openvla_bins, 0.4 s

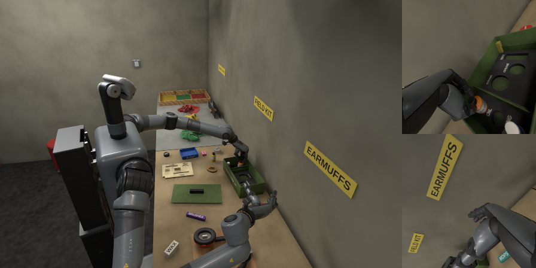R 226 217 851, 10 -51 85, 93 34 10, 96, tips 17 -13 122, 29 106 123, 6 107 125, -18 107 121. L 260 166 1419, 4 88 47, -96 -10 26, 6, tips 17 -30 123, 25 -60 125, 6 -45 63, -14 -42 56. Base. Camera 1709, -1 -88 -48

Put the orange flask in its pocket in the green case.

128 128 128 128 128 128 255 128 128 128 128 128 128 128 128 128 128 128 128 128 124 126 128 128 128 27 128 131 128 128 124 128 128 128 128 128 128 128 128 128 128
